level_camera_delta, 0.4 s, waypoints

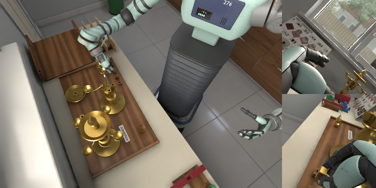R -134 722 559, 41 90 15, 30 2 -95, 6, tips 12 28 104, 17 48 105, 4 46 105. L 395 580 216, -92 -9 37, 37 9 93, 81, tips 13 10 103, 18 -89 104, 3 -89 105. Camera 829, 2 87 49, 100 -2 0

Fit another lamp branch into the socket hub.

R500457491504534499494t503515495i500491496m500496498 L500500500500500500500
